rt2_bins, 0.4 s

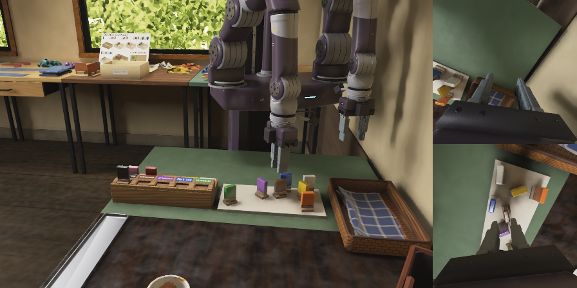R 355 -110 106, 0 -1 -100, 100 10 0, 26. L 276 161 146, 0 0 -100, 5 100 0, 50. Base. Camera 1214 -479 525, -91 20 -36, 21 98 0

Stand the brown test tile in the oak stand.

0 130 132 119 128 128 128 184 128 128 128 128 128 128 119 128 128 128
